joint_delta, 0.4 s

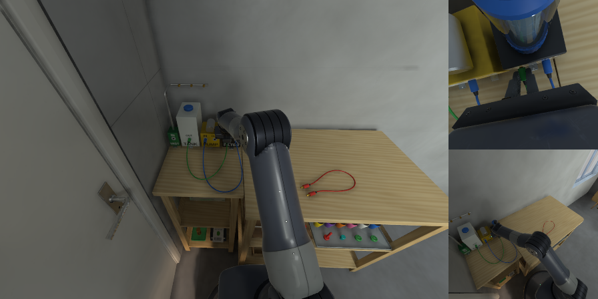R joints -17 55 57 -10 45 22, 707 173 63, 42 0 -91, 2 -100 1, 14. Torso joints 468. Base. Camera 19 158 658, 72 3 -69, 4 -100 0

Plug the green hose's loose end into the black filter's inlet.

R507523463494485498486 B500500500
